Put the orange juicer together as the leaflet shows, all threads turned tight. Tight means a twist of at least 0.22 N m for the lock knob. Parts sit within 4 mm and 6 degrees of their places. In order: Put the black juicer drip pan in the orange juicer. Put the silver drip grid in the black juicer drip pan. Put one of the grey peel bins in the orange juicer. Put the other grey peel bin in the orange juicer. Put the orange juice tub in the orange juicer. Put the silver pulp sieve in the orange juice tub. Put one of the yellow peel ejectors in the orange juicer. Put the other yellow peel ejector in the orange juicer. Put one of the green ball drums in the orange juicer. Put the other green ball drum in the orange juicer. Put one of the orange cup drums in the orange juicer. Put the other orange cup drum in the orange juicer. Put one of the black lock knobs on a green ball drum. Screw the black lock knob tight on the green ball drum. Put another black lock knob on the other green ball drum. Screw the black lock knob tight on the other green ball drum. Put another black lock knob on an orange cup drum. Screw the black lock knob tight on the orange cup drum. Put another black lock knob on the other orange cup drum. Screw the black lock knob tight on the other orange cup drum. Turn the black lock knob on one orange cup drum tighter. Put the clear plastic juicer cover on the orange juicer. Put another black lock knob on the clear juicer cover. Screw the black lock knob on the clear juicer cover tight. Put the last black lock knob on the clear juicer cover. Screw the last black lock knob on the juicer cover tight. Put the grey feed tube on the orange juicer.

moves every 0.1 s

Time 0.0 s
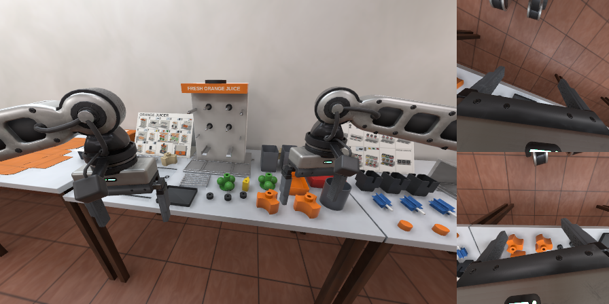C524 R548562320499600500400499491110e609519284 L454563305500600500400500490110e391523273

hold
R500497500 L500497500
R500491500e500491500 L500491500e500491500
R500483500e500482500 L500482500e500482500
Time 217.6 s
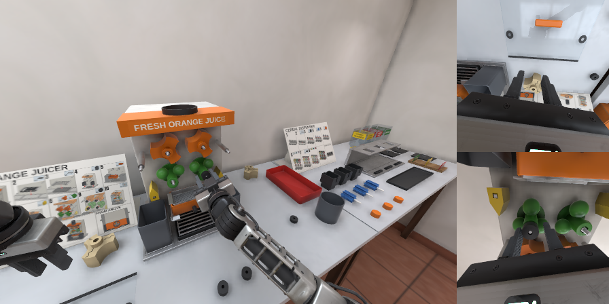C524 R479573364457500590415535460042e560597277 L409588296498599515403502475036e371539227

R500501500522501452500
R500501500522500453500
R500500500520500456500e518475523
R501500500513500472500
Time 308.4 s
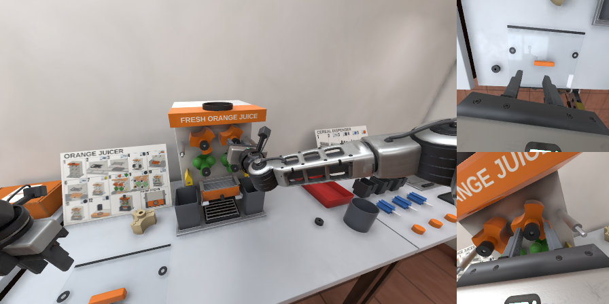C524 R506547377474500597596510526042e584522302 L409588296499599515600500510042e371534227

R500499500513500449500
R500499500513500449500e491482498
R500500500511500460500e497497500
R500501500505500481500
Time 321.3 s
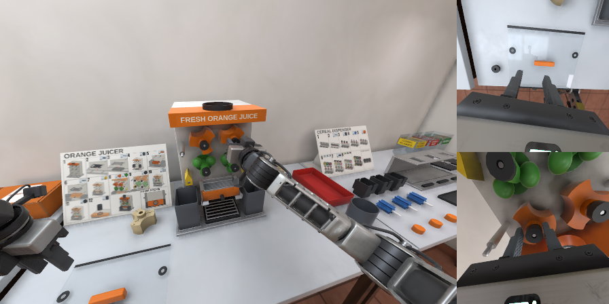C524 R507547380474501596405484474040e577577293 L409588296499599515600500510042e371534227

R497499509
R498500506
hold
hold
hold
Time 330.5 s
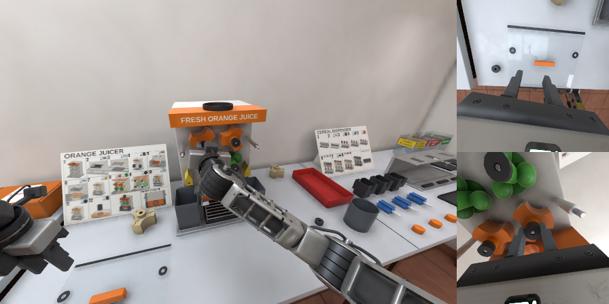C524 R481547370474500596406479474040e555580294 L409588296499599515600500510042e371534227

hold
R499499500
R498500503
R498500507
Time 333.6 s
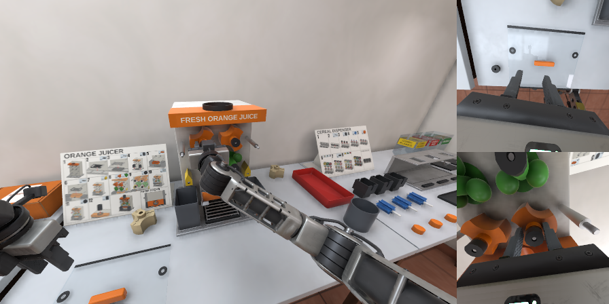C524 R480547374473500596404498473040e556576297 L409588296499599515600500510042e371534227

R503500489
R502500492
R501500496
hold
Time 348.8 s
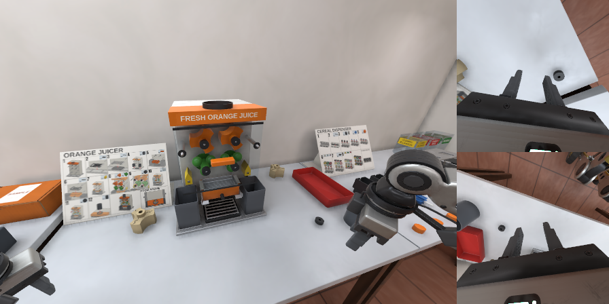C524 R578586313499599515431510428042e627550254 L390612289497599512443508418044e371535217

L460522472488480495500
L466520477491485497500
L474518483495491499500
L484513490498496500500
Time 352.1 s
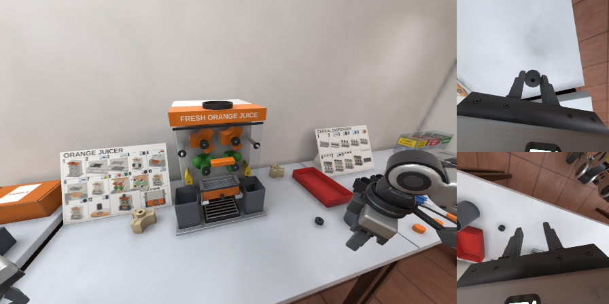C524 R578587313499599515431510428042e627550254 L385610289494598519463516409031e372531212

L534471537520494503500
L535474537519495503500
L536474538519495502500
L537475537518495502500
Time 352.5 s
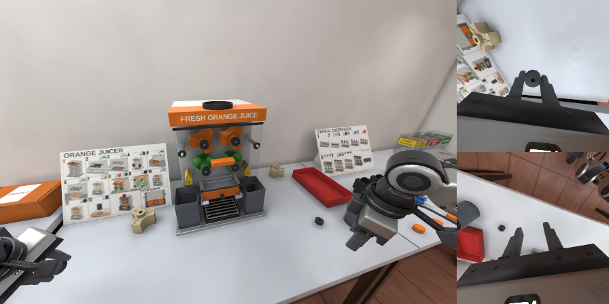C524 R578587313499599515431510428042e627550254 L400598305488589545469539414031e371535217

L537475536518495502500
L537475536518496501500
L537474535519496501500
L538473534519496501500
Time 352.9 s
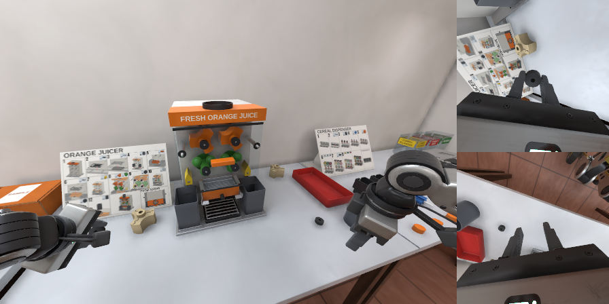C524 R578587313499599515431510428042e627550254 L417587320482573566473561425031e372543233

L539472532519496501500
L540471530520496501500
L541470527520496501500
L542469525520497500500e527519547
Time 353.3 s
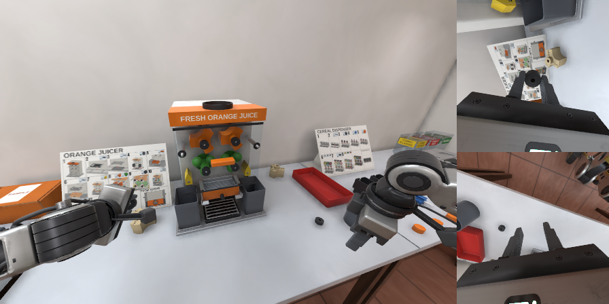C524 R578587313499599515431510428042e627550254 L434574333477551583476580444031e380554254

L542469522521498500500e531515544
L541470520521498500500e534513541
L540471519520498500500e537513537
L538471518520499500500e538519529
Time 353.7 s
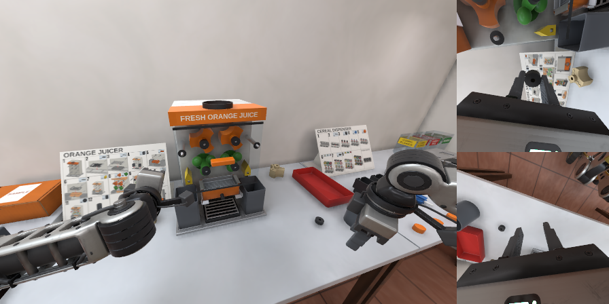C524 R578586313499599515431510428042e627550254 L452561341475524594477593470031e394560272

L536472516519499500500e538525521
L533474515517499499500e537525516
L528478514513500500500e532519511
L521484512509500500500e524515507
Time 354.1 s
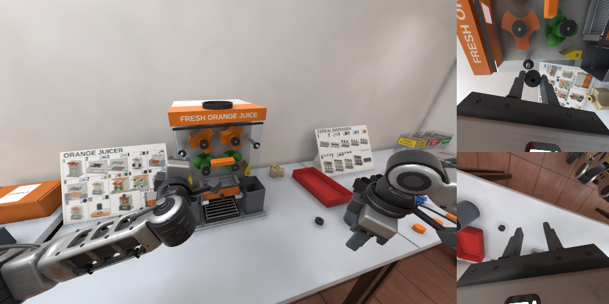C524 R578587313499599515431510428042e627550254 L464552347474505596478597489031e410569280

L511491507505500500500e515510503
L504497503e507508499
hold
L500500500
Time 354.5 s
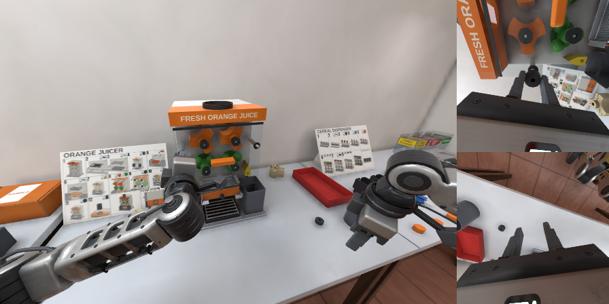C524 R578587313499599515431510428042e627550254 L467550349474500596478597494031e415573280

hold
hold
L498500506
L497500511
L497500511
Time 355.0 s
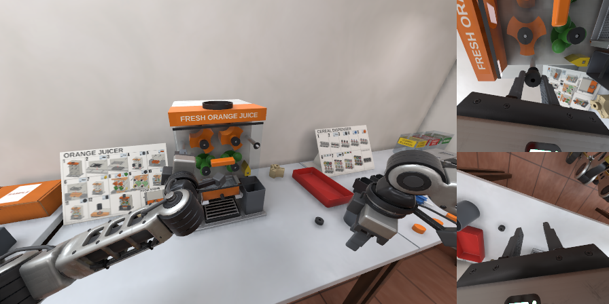C524 R578587313499599515431510428042e627550254 L466550352473500596478597494031e415573280

L497500509
L497500508
L498501509
L499500506
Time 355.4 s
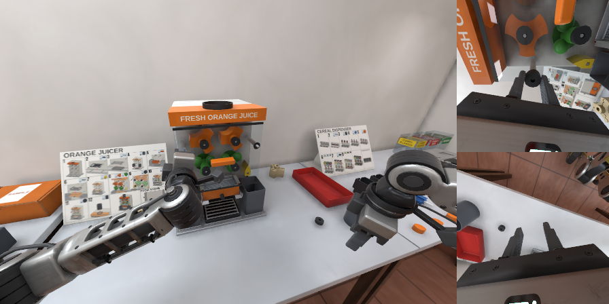C524 R578587313499599515431510428042e627550254 L465550356473500596478597494031e414572281

L500501503499501503500
L500501502494500521500e494486505
L500501502489500541500
L500501502486501551500e489470509
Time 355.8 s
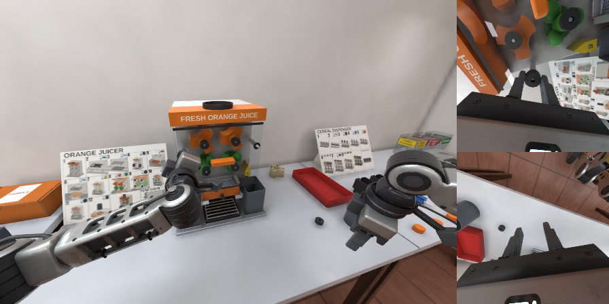C524 R578587313499599515431510428042e627550254 L465550356473500596442580484031e412567282

L500501502485500553500
L500501502485500553500e494469509
L500501502485500553500
L500501502485500553500e496468507
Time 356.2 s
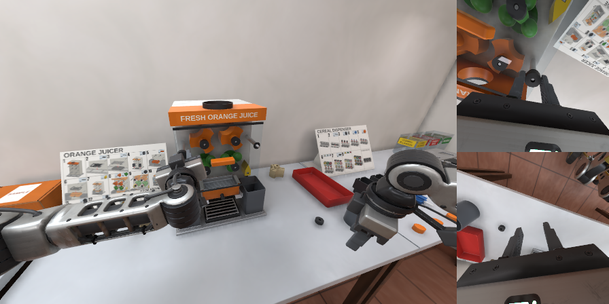C524 R578586313499599515431510428042e627550254 L465549356474500596404513474031e409554286

L500501502485500552500
L500500502485500552500e501466506
L500500502485500553500
L500500502485500553500
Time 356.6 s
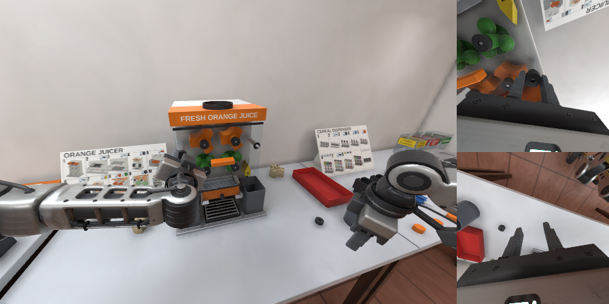C524 R578586313499599515431510428042e627550254 L465550356474500597424438480031e409541288

L500500502486500553500e505468503
L500500502486500553500
L500500502485500553500e510465502
L500500502486500553500
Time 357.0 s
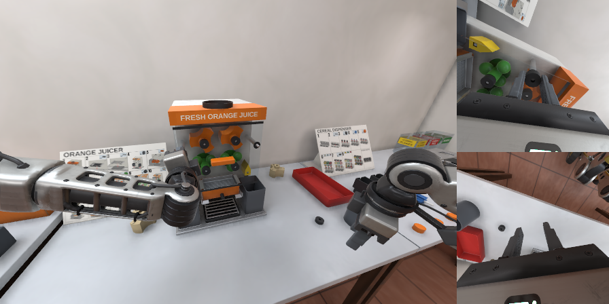C524 R578586313499599515431510428042e627551254 L465549356474500597491400498031e412527289

L500500502486500553500
L500500502486500553500e516467499
L500500502486500553500
L500500502486500553500
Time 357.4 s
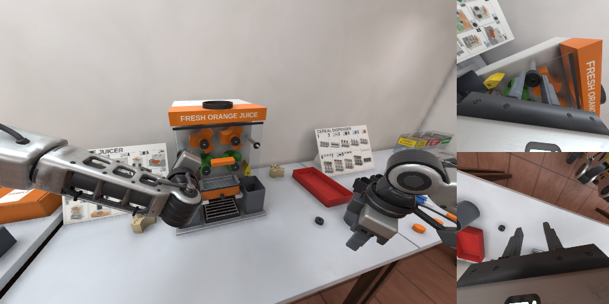C524 R578586313499599515431510428042e627550254 L465549356474500596555418515031e418514289

L500500502486500553500e523468496
L500500502486500553500e520474496
L500500502486500553500e509489498
L500500502486500553500e502498500
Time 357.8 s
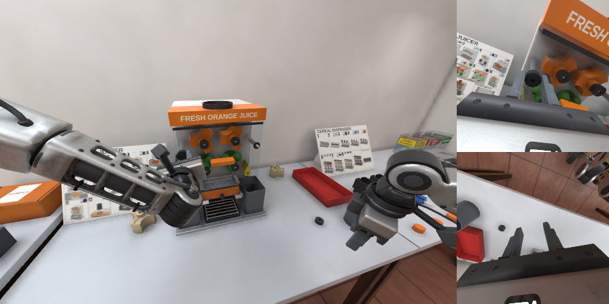C524 R578586313499599515431510428042e627550254 L465549356474500596596493526031e425504288

L500500502486500553500e501499500
L500500502486500553500e502499500
L500500502486500553500e502499500
L500500502486500553500e500501500
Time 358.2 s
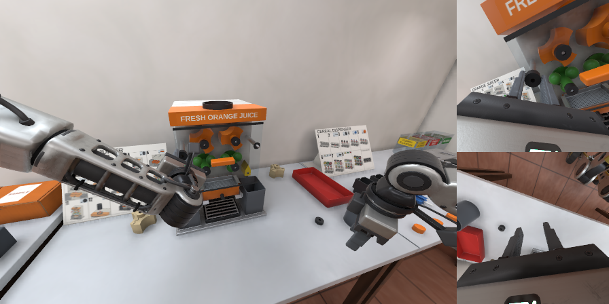C524 R578586313499599515431510428042e627550254 L465550356474500596571567519031e425504288

L500500502486500553500e498501500
L500500502486500553500e499500500
L500500502486500553500e504496500
L501500502486500553500
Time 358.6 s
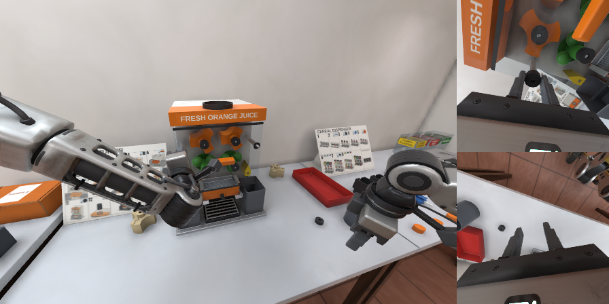C524 R578587313499599515431510428042e627550254 L465550356474500596503600501031e426504288

L501500502486500553500
L501500502486500553500
L501500502487500549500
L500500502491500531500e524484492
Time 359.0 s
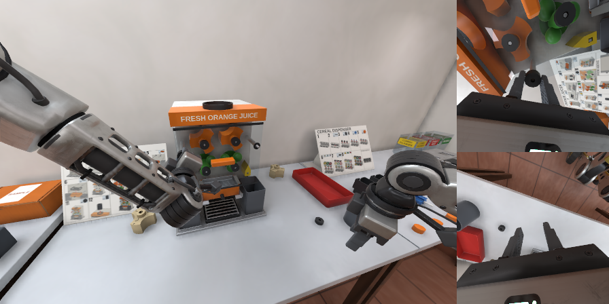C524 R578587313499599515431510428042e627550254 L465550356474500596438576483031e438494285

L500500502496500512500
hold
hold
L500500502500500500511
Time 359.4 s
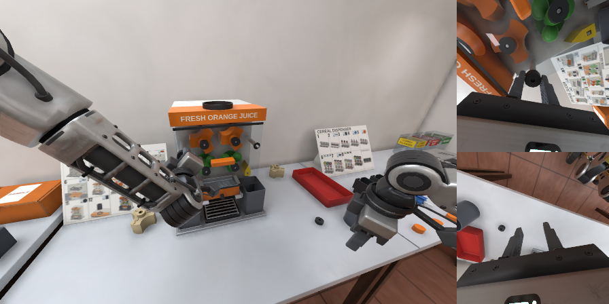C524 R578587313499599515431510428042e627550254 L465550356474500596434573482032e441492284

hold
hold
hold
L500500499503500488500
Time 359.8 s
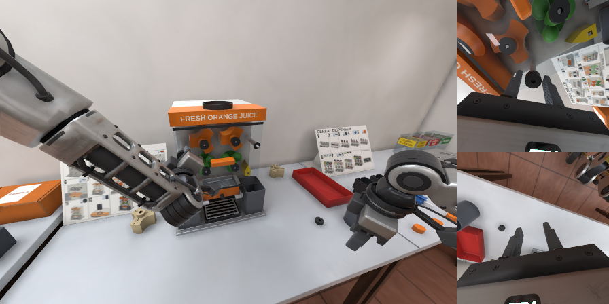C524 R578587313499599515431510428042e627550254 L465550356474500596434573482042e440492283

L500501500509500467500
L500501500513500452500
L500500500514500448500
L500499500514500447500
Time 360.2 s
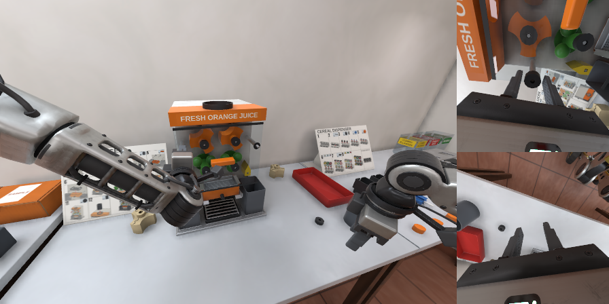C524 R578587313499599515431510428042e627550254 L465550356474500596499600499042e430500287

L500500500515500447500
L500500500515500447500
L500500500515500447500
L500500500515500447500
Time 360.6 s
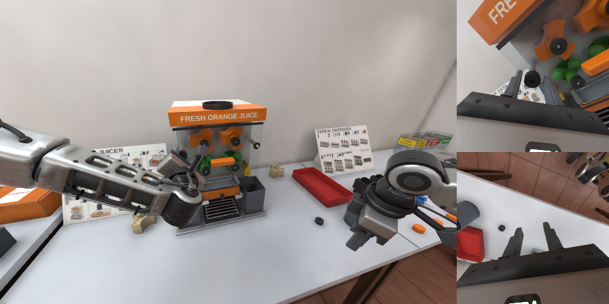C524 R578587313499599515431510428042e627550254 L465550356473500596570569519042e419513289

L500500500514500447500
L499500500514500447500
L500500500515500447500
L500500500515500447500e491530499
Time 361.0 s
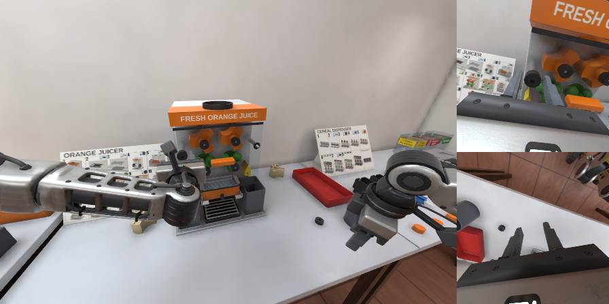C524 R578587313499599515431510428042e627550254 L465550356473501596596493527042e412528289

L500500500515500447500
L501500500515500447500
L500501500514500447500
L500500500514500447500e497528496
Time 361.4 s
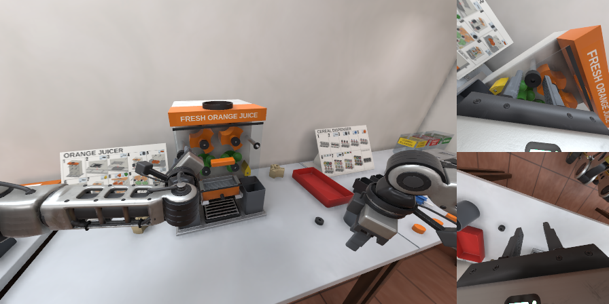C524 R578587313499599515431510428042e627550254 L465550356474501596561422517042e409542288

L500500500515500447500
L500500500515500447500
L500501500514500447500
L500500500515500447500e503529493
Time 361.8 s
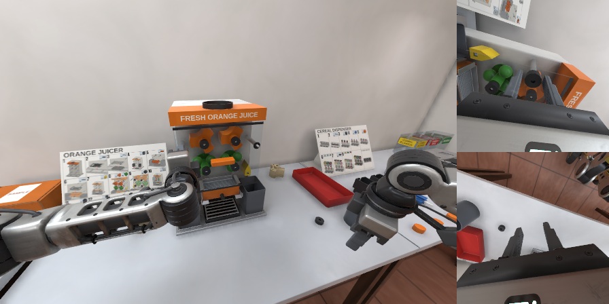C524 R578586313499599515431510428042e627550254 L465550356474501597486401497042e409555286

L500500500515500447500
L500500500514500447500
L501500500514500447500e510529492
L501500500515499447500
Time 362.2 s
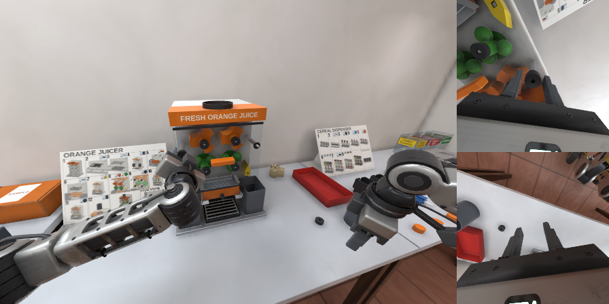C524 R578586313499599515431510428042e627550254 L465549356474500596421443479042e412567282

L501500500515500447500e513528490
L500501500514500447500
L500500500514500447500e516527488
L501500500515500447500
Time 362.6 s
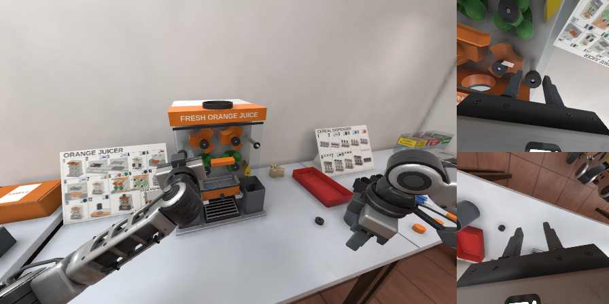C524 R578586313499599515431510428042e627550254 L465550356474501596406521474042e419580277

L501500500515500447500e520525487
L500500500514500447500
L500500500514500447500e525522486
L500500499515500447500
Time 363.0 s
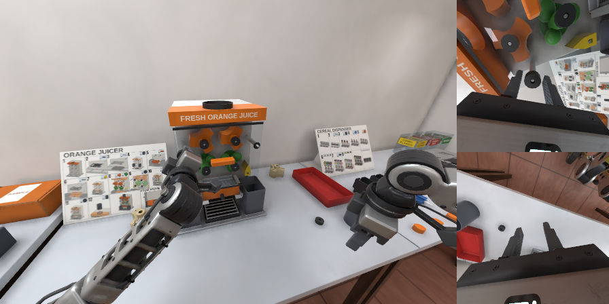C524 R578586313499599515431510428042e627550254 L465550356474501597443581484042e429590272

L500500499515500447500e529519484
L500500500511500459500
L500500500505500480500
hold
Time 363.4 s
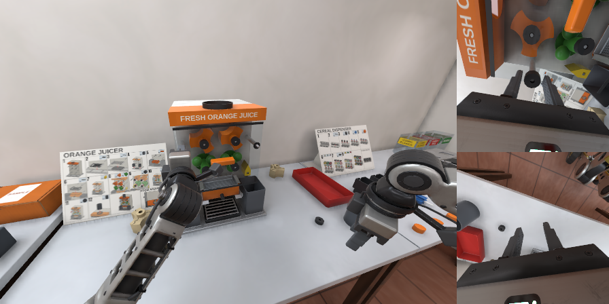C524 R578586313499599515431510428042e627550254 L465550356474501597496600498042e438596266

L500500500
hold
L500500500500499500460
L500500500500499500460
L501501500500500500469
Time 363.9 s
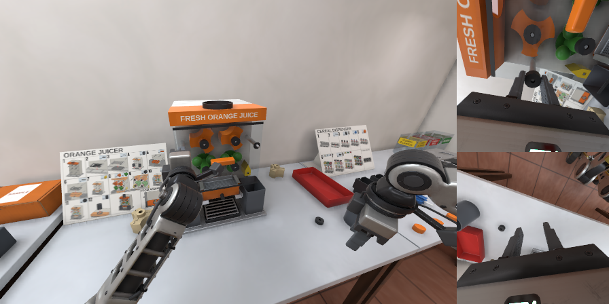C524 R578586313499599515431510428042e627550254 L465549356473501596497600499031e439596267

hold
L501501500497500512500
L501501500491500533500e478488511
L501501500487500548500
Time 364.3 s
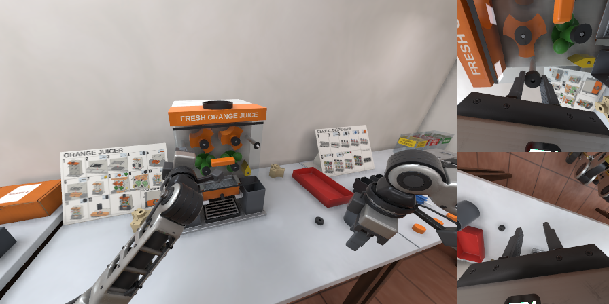C524 R578586313499599515431510428042e627550254 L465549356473500596466594490031e435594268

L501500500486501553500e470479515
L501500500486501553500
L501500500486500553500e475476515
L501500500486500553500
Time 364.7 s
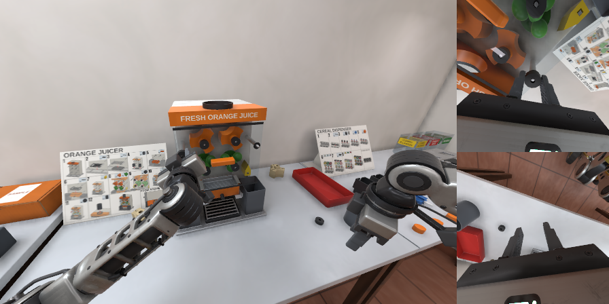C524 R578586313499599515431510428042e627550254 L465549356473500596411539475031e423585275

L501500500485501553500e479473513
L501500500485500553500
L501500500486500552500e483471512
L501500500486500552500
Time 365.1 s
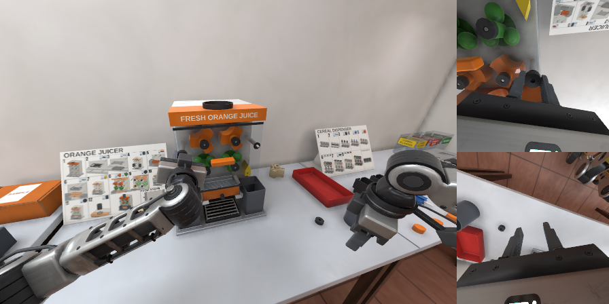C524 R578587313499599515431510428042e627550254 L465550356473500596408469475031e415573280

L501500500485500553500
L501500500485500553500e490470510
L501500500485500552500
L501500500485500552500
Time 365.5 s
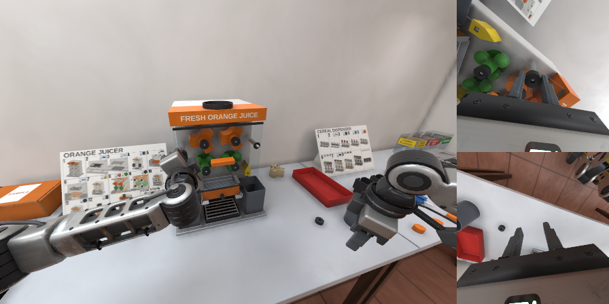C524 R578587313499599515431510428042e627550254 L464549356473500596468406491031e410561284

L501500500485500552500e495469508
L501500500485500553500
L501500500485500553500
L501500500485500552500e499469505
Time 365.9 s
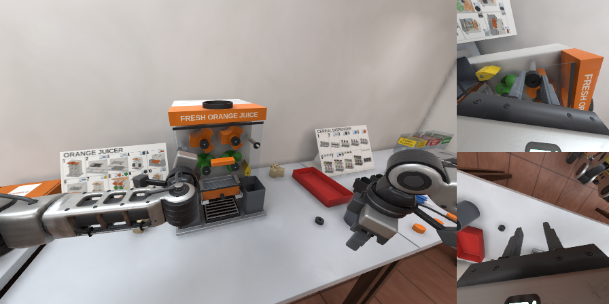C524 R578586313499599515431510428042e627550254 L464549356474500596544411512031e409548287

L501500500485500552500
L501500500485500552500
L501500500485500552500e507466504
L501500500485500553500
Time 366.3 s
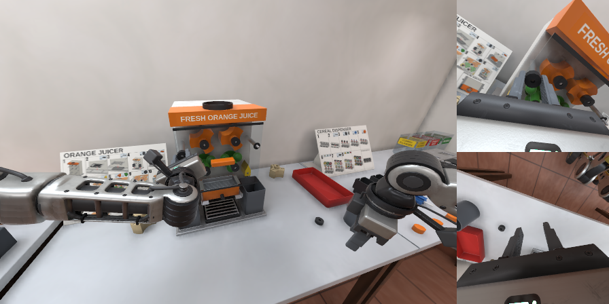C524 R578587313499599515431510428042e627550254 L465550356474500597593472525031e410534289

L501500500485500553500
L501500500486500552500
L501500500486500552500
L501500500486500552500e517467499
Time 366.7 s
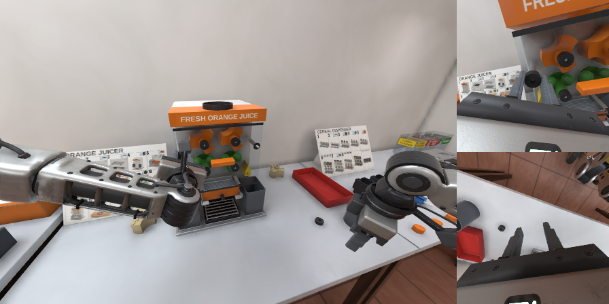C524 R578587313499599515431510428042e627550254 L465550357474500597583550522031e414521289

L501500500486500553500
L501500500486500553500
L501500500486500553500
L501500500486500552500
